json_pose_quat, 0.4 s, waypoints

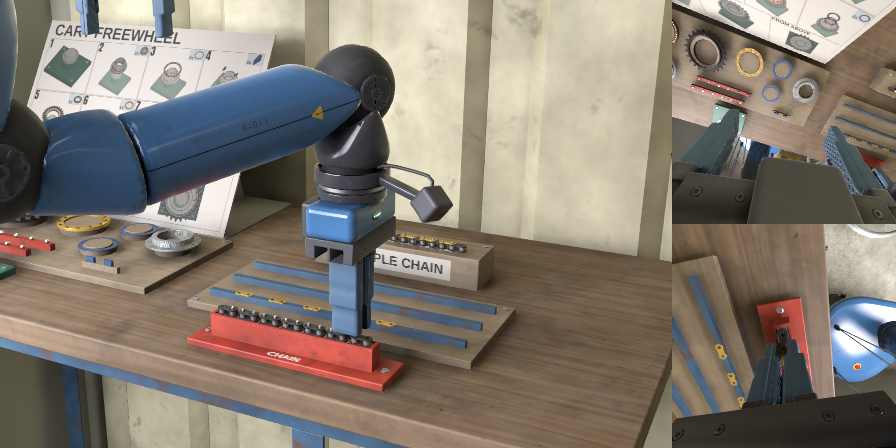R 352 -445 56, 0 0 -100, -99 17 0, 9. L 617 -68 293, 0 0 -100, 0 -100 0, 94. Base. Camera -434 -676 420, 91 29 -31, 30 -95 0
{"right": {"position": [0.352, -0.445, 0.056], "rotation": [0.002, 0.645, -0.764, 0.001], "gripper": 0.009}, "left": {"position": [0.617, -0.068, 0.293], "rotation": [0.000, -1.000, 0.000, 0.001], "gripper": 0.094}, "base": [0.000, 0.000, 0.000]}

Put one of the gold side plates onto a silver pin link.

{"right": {"position": [0.349, -0.444, 0.057], "rotation": [0.001, 0.645, -0.764, 0.001], "gripper": 0.007}, "left": {"position": [0.616, -0.067, 0.294], "rotation": [0.000, -1.000, 0.000, 0.000]}}
